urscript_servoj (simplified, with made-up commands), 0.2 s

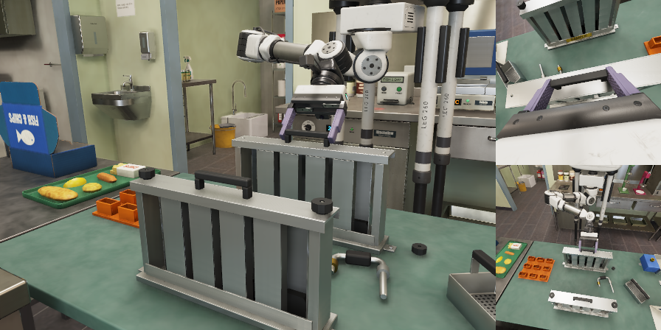R joints 55 100 -90 131 -129 68 81, 761 96 216, 74 12 -67, 13 -99 -3, 97. Torso joints 676. Base. Camera 1484 522 387, -75 -61 -27, -63 78 -3
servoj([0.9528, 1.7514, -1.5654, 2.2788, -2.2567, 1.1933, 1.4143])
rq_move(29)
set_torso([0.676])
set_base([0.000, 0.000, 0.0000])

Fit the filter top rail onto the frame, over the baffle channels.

servoj([0.9493, 1.7345, -1.5892, 2.2810, -2.2892, 1.1919, 1.4239])
rq_move(52)
set_base([0.000, 0.000, 0.0001])
